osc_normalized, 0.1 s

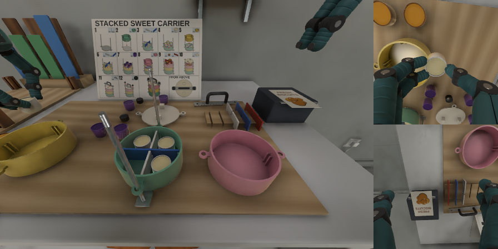R 404 -249 224, 0 0 -100, 0 100 0, 126, tips 0 -75 146, 12 74 147, -12 74 147. L 447 354 113, 1 0 -100, 100 5 1, 25, tips 0 23 145, 12 -21 147, -12 -17 146. Base. Head 0 37. Camera 195 0 232, 80 0 -60, 0 -100 0

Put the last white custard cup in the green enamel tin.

[0.000, 0.000, 0.000, 0.000, 0.000, 0.000, -1.00, 0.000, 0.000, 0.000, 0.000, 0.000, 0.000, 0.000, 0.000, 0.000, -0.061, -0.148, 0.047, 0.003, 0.001, 0.138, 0.85, 0.000, 0.000, 0.000, 0.000, 0.000, 0.000, 0.000, 0.000, 0.000, 0.000, 0.000, 0.000, 0.000, 0.000]
